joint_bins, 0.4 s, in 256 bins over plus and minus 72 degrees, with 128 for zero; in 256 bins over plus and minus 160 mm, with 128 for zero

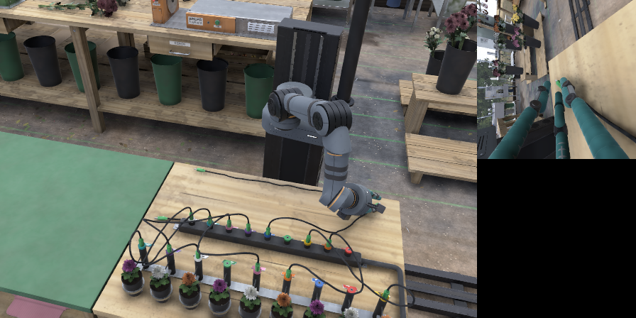R joints -5 -37 60 108 47 70 25, 272 371 832, -70 43 -57, 70 58 -42, 26. Torso joints 731. Base. Camera 1415 286 1861, -73 -27 -63, -36 93 2

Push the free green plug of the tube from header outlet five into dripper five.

126 127 132 128 133 126 126 52 128 128 128 128
